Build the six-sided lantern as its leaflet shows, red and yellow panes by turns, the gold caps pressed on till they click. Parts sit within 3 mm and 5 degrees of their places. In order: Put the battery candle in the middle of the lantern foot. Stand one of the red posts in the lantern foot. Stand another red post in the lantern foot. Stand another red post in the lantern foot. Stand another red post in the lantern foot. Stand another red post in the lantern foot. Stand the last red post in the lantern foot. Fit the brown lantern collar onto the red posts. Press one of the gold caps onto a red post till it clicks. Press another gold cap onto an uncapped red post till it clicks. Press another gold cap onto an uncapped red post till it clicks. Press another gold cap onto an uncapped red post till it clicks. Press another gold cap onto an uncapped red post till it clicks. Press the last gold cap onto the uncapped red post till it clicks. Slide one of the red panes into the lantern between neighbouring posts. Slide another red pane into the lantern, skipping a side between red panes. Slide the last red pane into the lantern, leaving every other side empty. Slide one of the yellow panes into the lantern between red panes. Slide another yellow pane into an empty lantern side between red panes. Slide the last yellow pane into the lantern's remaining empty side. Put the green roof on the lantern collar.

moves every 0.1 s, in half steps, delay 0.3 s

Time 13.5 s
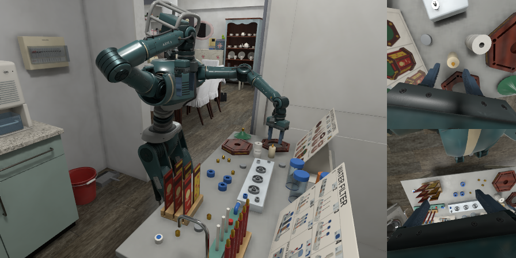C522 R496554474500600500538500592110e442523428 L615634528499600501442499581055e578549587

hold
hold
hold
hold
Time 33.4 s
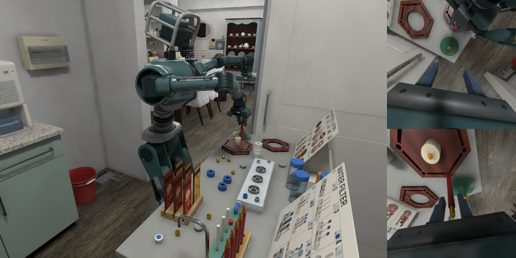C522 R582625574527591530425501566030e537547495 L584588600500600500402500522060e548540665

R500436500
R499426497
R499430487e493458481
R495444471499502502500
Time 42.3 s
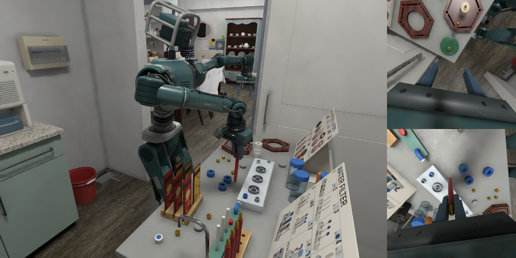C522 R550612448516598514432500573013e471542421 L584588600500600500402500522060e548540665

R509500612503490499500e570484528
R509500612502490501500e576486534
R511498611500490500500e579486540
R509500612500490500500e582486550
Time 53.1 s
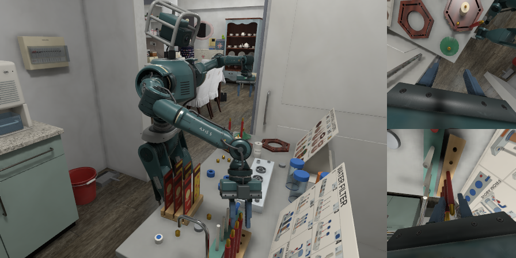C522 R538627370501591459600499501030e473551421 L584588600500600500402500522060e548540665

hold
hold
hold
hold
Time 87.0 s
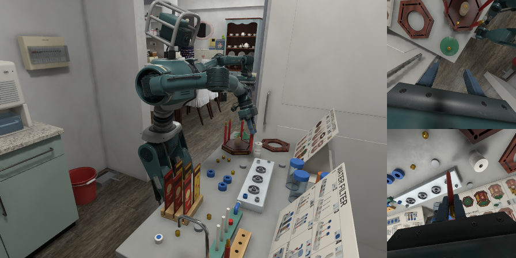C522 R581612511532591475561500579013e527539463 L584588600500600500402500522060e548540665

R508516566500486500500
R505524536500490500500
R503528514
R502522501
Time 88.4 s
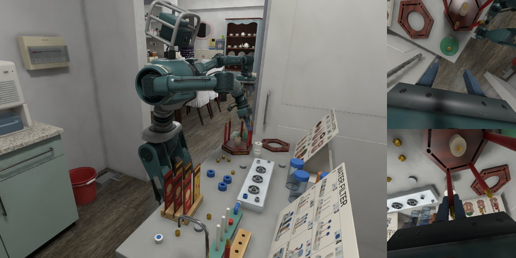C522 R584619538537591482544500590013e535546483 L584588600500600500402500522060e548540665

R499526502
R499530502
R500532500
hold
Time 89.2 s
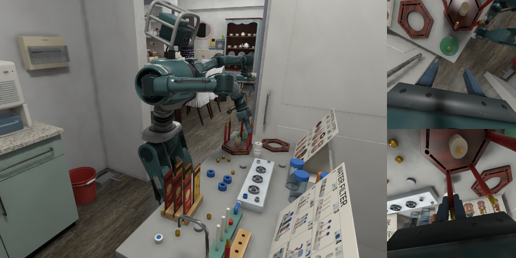C522 R585623538538591481545500589013e535548484 L584588600500600500402500522060e548540665

R500484500
R500478500
R498484499
R501492498
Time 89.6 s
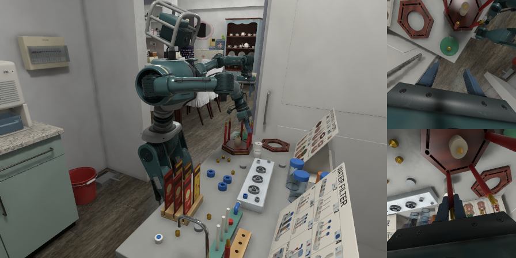C522 R585622538537591482544499590013e535547483 L584588600500600500402500522060e548540665

hold
hold
hold
hold
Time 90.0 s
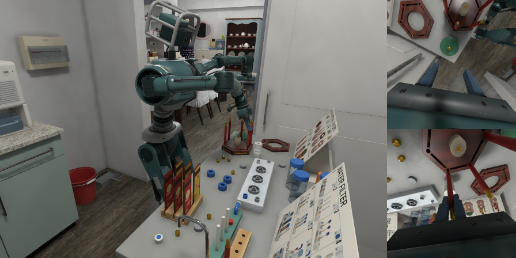C522 R584619538537591482544499590013e535545483 L584588600500600500402500522060e548540665

hold
R499508502
R499518502501500503500
R499526502
R500524500
R500516500
hold
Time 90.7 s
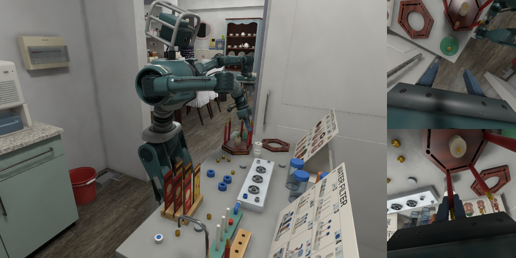C522 R584621538537591482544500590013e535546483 L584588600500600500402500522060e548540665

hold
hold
R500508500
R500516500
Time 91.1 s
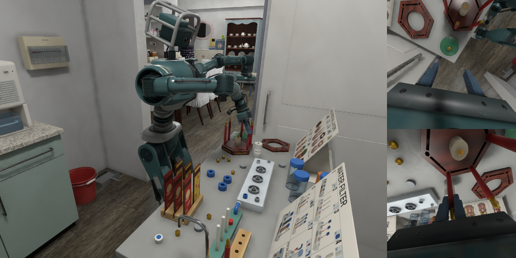C522 R584624538536592482544500590013e535548484 L584588600500600500402500522060e548540665

R500514500
hold
hold
R500500500500500500517
hold
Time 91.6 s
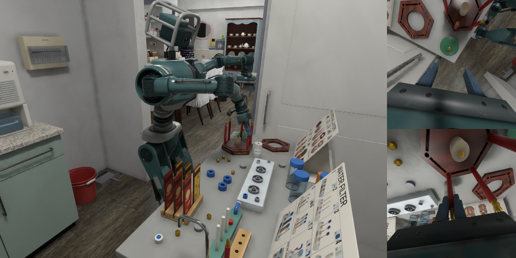C522 R585626538536592482545500590013e536550484 L584588600500600500402500522060e548540665

hold
hold
R500498500
R500480500
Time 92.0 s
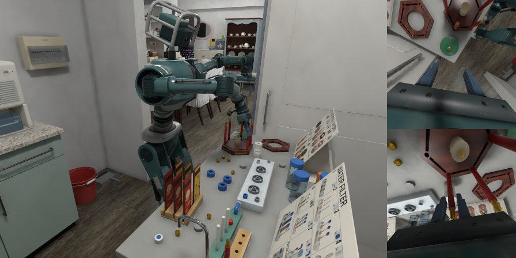C522 R585626538536592482545500590029e536550484 L584588600500600500402500522060e548540665

R500458500
R500434500e496458495
R499420497
R496424488500504500500
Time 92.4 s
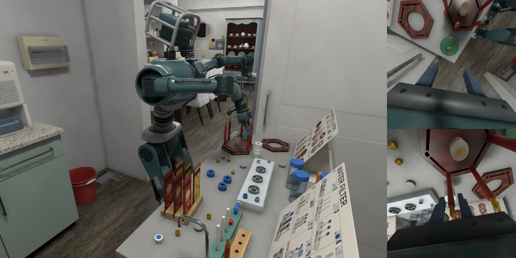C522 R585624538536592482544500590030e535549484 L584588600500600500402500522060e548540665

R492440471500510500500
R484458443500514500500
R476470418500518500500e475474435
R471480399500520500500e466474422
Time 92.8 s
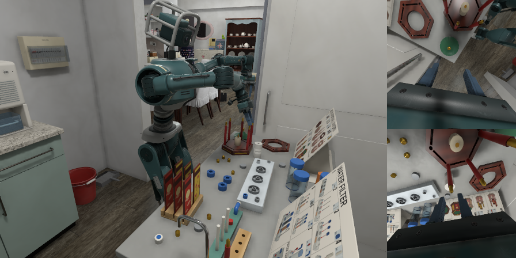C522 R584609536536592482546500589030e534540481 L584588600500600500402500522060e548540665

R470488391500522500500e460480418
R466494389500522500500e454488416
R466498389499524502500e452494422
R467500387499524502500e446496424
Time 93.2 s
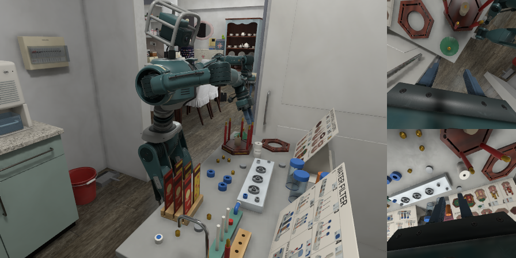C522 R579603519534591478557499582030e529535468 L584588600500600500402500522060e548540665

R467502387499522502500e442498428
R466502389500522500500e436502429
R466502389498522499500e433502434
R466500389498524499500e431502440
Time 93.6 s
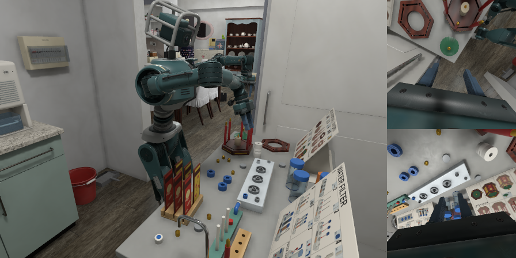C522 R572602496530592473570499572030e519533451 L584588600500600500402500522060e548540665

R468502390499524502500e432506447
R468502390499522502500e428510450
R466502389499522502500e426510456
R466500389500522500500e426512460
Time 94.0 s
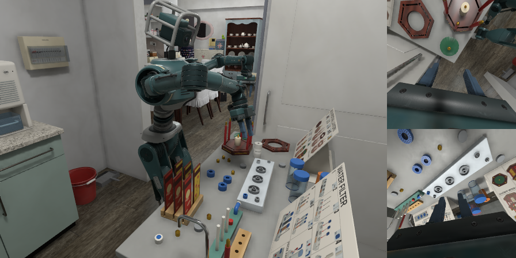C522 R564602472525591468581499559030e505533437 L584588600500600500402500522060e548540665

R467500394500522500500e432510469
R480502435
hold
R501500498
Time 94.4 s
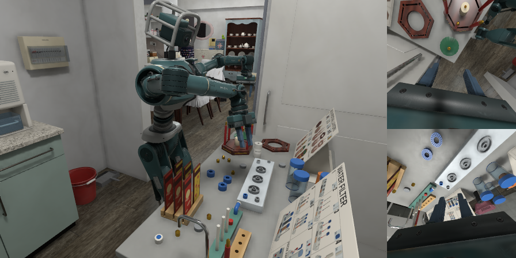C522 R557603449519592465589499546030e489536428 L584588600500600500402500522060e548540665

hold
R498500492500504500500
R486500455500510500500
R473500415500518500500
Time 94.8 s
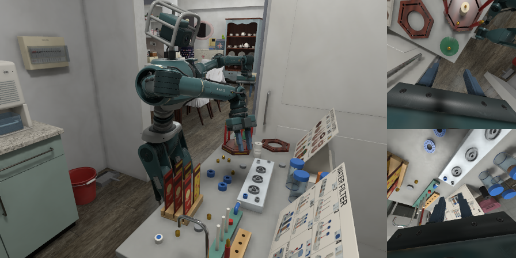C522 R556603444518591464590499543030e483536425 L584588600500600500402500522060e548540665

R467502392500522500500
R466502389500522500500e445510486
R466502389497522501500
R466500389497522501500
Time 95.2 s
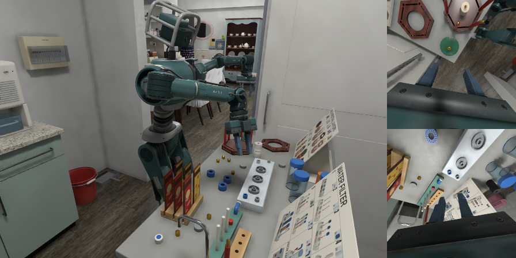C522 R552603432515592462594499534030e478538424 L584588600500600500402500522060e548540665

R463502389499522502500
R464500388500522500500
R466500389500524500500e482502498
R465502390498524499500
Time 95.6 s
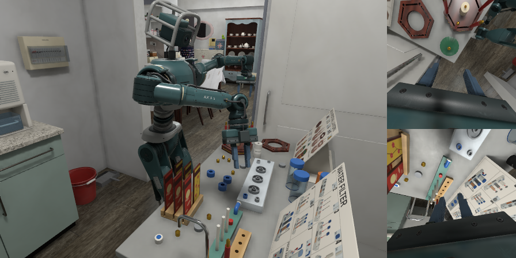C522 R545604409508591460598499519030e468541421 L584588600500600500402500522060e548540665

R467500392498522499500
R465502390499522502500
R466502389499522502500
R467506392498522499500
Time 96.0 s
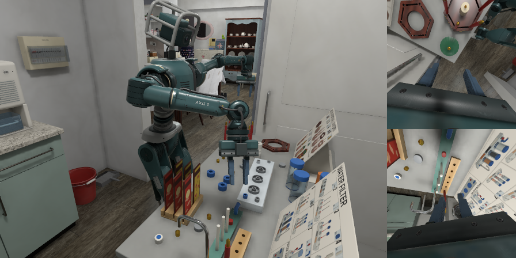C522 R537604386502592460600499503030e463542421 L584588600500600500402500522060e548540665

R468506393498522499500e535504505
R470510398498520499500e551506506
R476512418497516501500
R482518442499512502500
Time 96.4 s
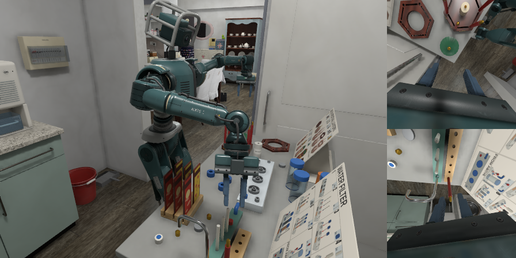C522 R530605363495592460599499487030e466545420 L584588600500600500402500522060e548540665

R494524468500508500500
R499528487
R501522498
R500512500
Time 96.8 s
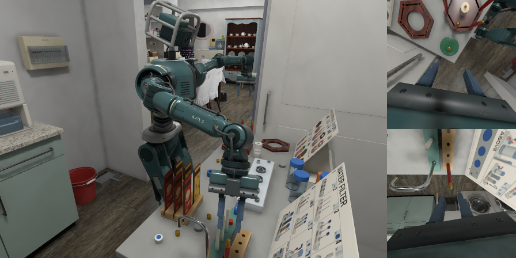C522 R525608348490592461597500476030e476547422 L584588600500600500402500522060e548540665

R500506500
hold
hold
hold
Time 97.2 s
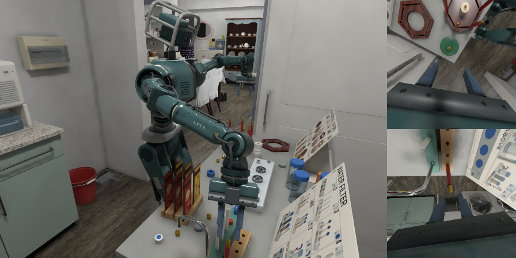C522 R525612347490592461597500475030e479550422 L584588600500600500402500522060e548540665

hold
R500522500
R502544501498500499500
R503562499
R503564499
R500550500
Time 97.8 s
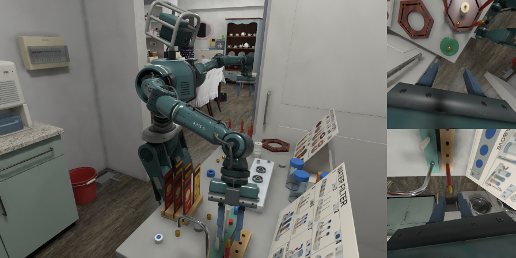C522 R525613347490592461597499475030e479551422 L584588600500600500402500522060e548540665

R499530502
R500512500
hold
R500500500
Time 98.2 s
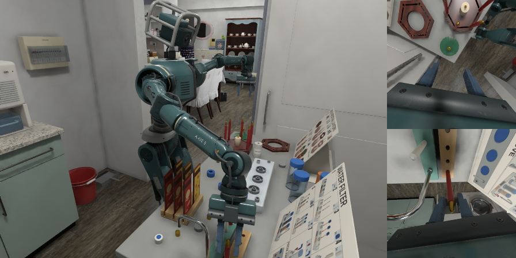C522 R525625347491591460597499475030e482557423 L584588600500600500402500522060e548540665

R500500500500500500470
hold
R500500500
hold
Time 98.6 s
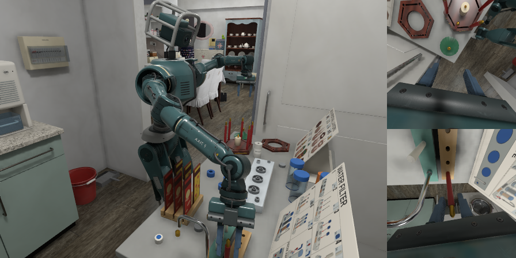C522 R525627347491591460597499475030e482558423 L584588600500600500402500522060e548540665

hold
hold
hold
hold
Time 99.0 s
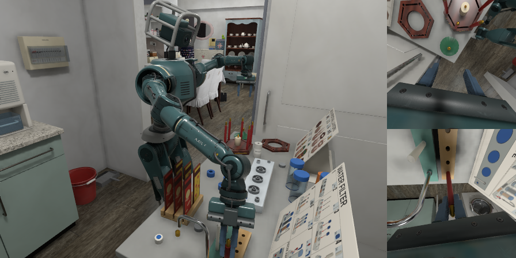C522 R525627347491591460597499475013e482558423 L584588600500600500402500522060e548540665

R500482500
R501462503500498500500
R504450512500496500500
R510452525500494500500e469460492 Le499500502
R520460551500490500500
R529466578502486501500
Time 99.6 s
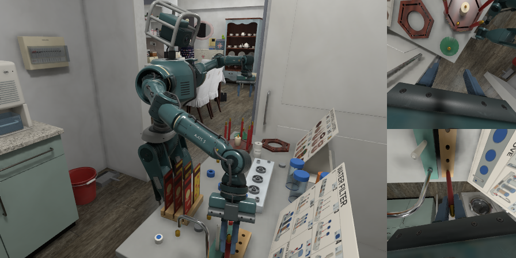C522 R525622348491591460597499476013e480556423 L584588600500600500402500522060e548540665

R535476598502482501500
R539484603500482500500
R538492604500482500500e479484499
R540496606502482501500e494484501
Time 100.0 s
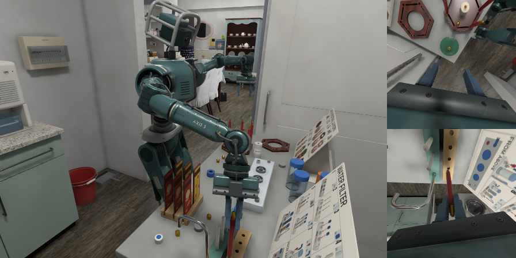C522 R530614360494591459599499484013e472548421 L584588600500600500402500522060e548540665

R540500608502482501500
R542500609502482501500
R540500606503482499500
R539500607503482499500e526492504
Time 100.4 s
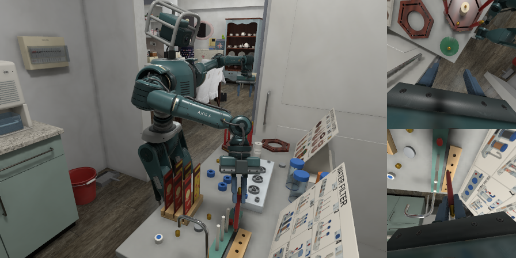C522 R538612381500591459600499497013e467545421 L584588600500600500402500522060e548540665

R536500608500482500500e533486507
R535500610500482500500e535486508
R532500607500482500500e537490509
R530500609502482501500e546492513
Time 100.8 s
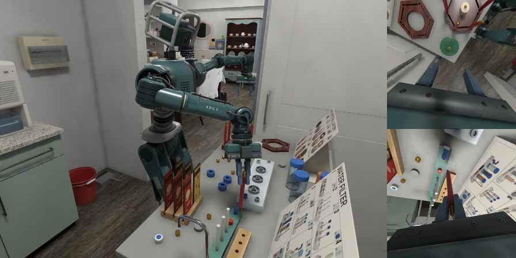C522 R546612404505591459599499510013e471544421 L584588600500600500402500522060e548540665

R529500611502482501500e550490515
R527500611503482499500e552490519
R523500609501482498500e553490521
R521500610500482500500
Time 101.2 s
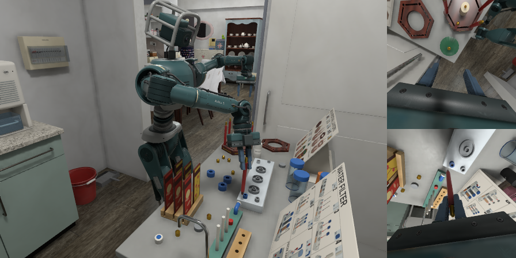C522 R553612426510591460597499523013e479541423 L584588600500600500402500522060e548540665

R519500612500482500500
R518500613502482501500
R515500611502482501500e568492543
R512500612500482500500e567488547
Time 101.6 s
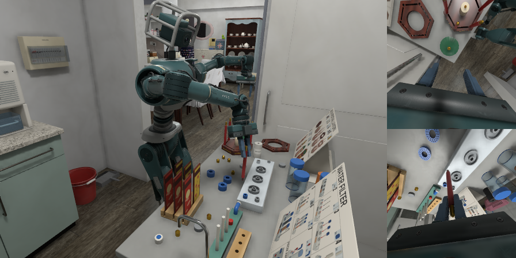C522 R558612449515591461594499535013e490539428 L584588600500600500402500522060e548540665

R511498613500482500500
R508500614500482500500
R508500611502482501500
R507500613503480499500e560500566
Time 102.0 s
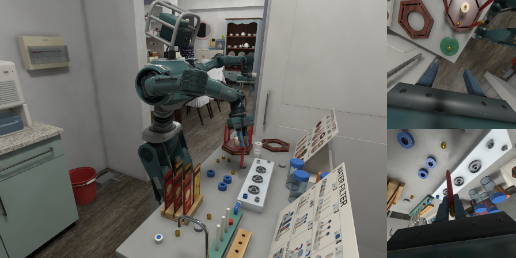C522 R561612473520591464588500547013e504538436 L584588600500600500402500522060e548540665

R505500612501482498500e557496571
R506500615500482500500e555498577
R504500614500482500500
R505502612500482500500
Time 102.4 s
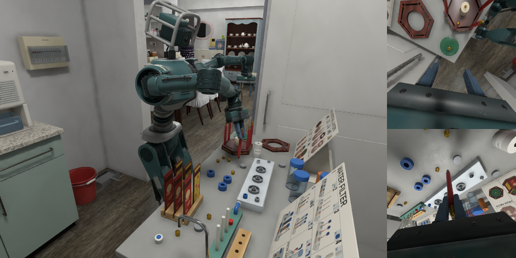C522 R563612496524591467581499558013e517538448 L584588600500600500402500522060e548540665

R504506609500482500500
R505508605502482501500e533510582
R503512585503486499500
R504516561501490498500
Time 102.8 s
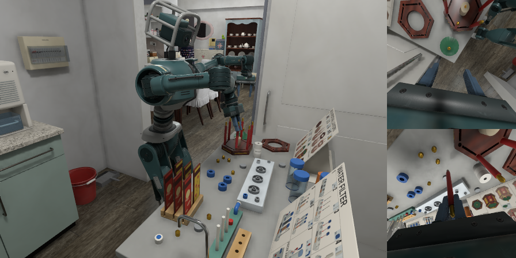C522 R564612520528591470573500568013e528539465 L584588600500600500402500522060e548540665

R501524532
R501528510500496500500
R500522500
R500512500
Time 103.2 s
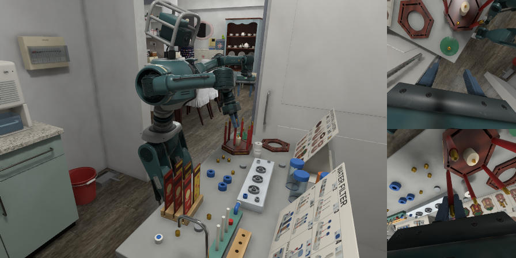C522 R565615536531591473567500574013e534541480 L584588600500600500402500522060e548540665

R500506500
hold
hold
hold
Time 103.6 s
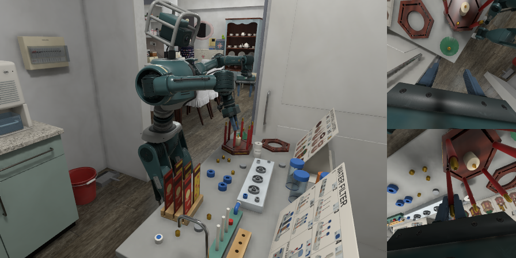C522 R565619536531591473566500575013e535544481 L584588600500600500402500522060e548540665

hold
R500504500
R500510500
R500518500
R500522500
R500524500
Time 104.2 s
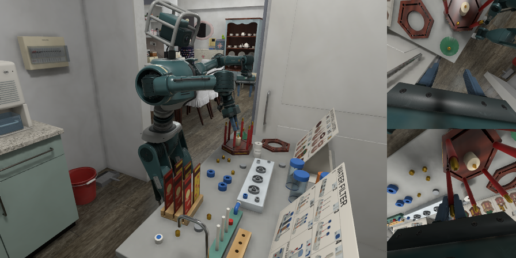C522 R565619536531591473566500575013e535545481 L584588600500600500402500522060e548540665

R500520500
R500512500
R500504500
hold
